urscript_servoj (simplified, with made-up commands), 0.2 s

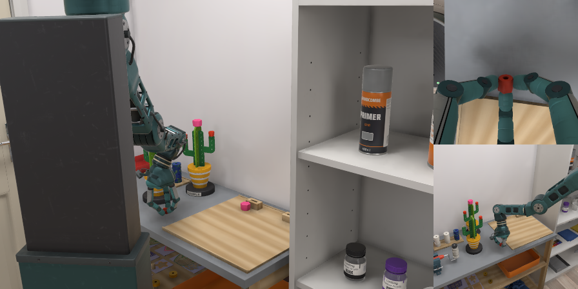R joints 5 33 43 24 -99 49, 508 -7 36, 5 -12 -99, 59 -80 12, 12, tips 0 -18 152, 15 9 152, -7 4 148. Torso joints 804. Base. Camera -955 -390 724, 94 14 -30, 13 -99 -3
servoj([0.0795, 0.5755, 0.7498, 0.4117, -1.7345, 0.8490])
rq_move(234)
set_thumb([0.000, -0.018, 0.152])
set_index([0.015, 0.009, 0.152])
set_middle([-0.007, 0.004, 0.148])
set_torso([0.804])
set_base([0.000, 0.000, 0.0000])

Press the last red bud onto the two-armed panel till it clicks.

servoj([0.0679, 0.5296, 0.8709, 0.2791, -1.7615, 0.7655])
rq_move(255)
set_thumb([0.000, -0.012, 0.149])
set_index([0.007, 0.004, 0.148])
set_base([0.000, 0.000, -0.0003])
